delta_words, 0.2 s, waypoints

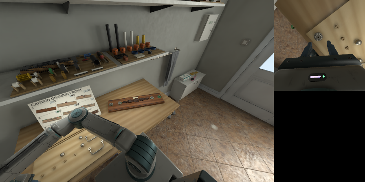R -530 697 5, 1 100 0, -12 0 99, 50. Base. Camera 772, 0 67 75, 100 0 0

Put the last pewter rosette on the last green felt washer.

R left 5 down 16 near 4 tipaway 0 B500500500
